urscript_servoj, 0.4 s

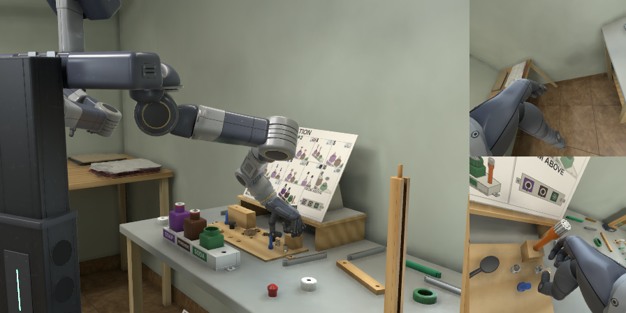R joints 57 76 -118 86 38 -75 118, 490 -390 49, 0 0 -100, 39 -92 0, 14, tips 17 26 106, 17 68 108, 6 43 74, -9 40 66, -21 39 60. L joints 3 81 61 78 -37 -102 -63, 543 457 329, 0 0 -100, -100 0 0, 96, tips 15 12 123, 21 -106 124, 4 -106 125, -13 -107 122, -28 -104 102. Torso joints 640. Base. Camera -936 -930 564, 88 44 -17, 45 -89 0
servoj([0.9911, 1.3206, -2.0648, 1.5001, 0.6718, -1.3087, 2.0616]) # right
rq_move(217) # right
set_thumb([0.017, 0.026, 0.106]) # right
set_index([0.017, 0.068, 0.108]) # right
set_middle([0.006, 0.043, 0.074]) # right
set_ring([-0.009, 0.040, 0.066]) # right
set_little([-0.021, 0.039, 0.060]) # right
servoj([0.0557, 1.4054, 1.0638, 1.3628, -0.6421, -1.7777, -1.0953]) # left
rq_move(0) # left
set_thumb([0.015, 0.012, 0.123]) # left
set_index([0.021, -0.106, 0.124]) # left
set_middle([0.004, -0.106, 0.125]) # left
set_ring([-0.013, -0.107, 0.122]) # left
set_little([-0.028, -0.104, 0.102]) # left
set_torso([0.640])
set_base([0.000, 0.000, 0.0000])

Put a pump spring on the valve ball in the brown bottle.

servoj([0.9618, 1.2526, -2.1081, 1.4138, 0.6250, -1.2526, 2.0901]) # right
set_index([0.017, 0.068, 0.107]) # right
set_ring([-0.009, 0.040, 0.065]) # right
set_little([-0.021, 0.039, 0.059]) # right
servoj([0.0553, 1.4027, 1.0656, 1.3640, -0.6406, -1.7760, -1.0966]) # left
set_torso([0.642])
set_base([0.000, 0.000, 0.0001])
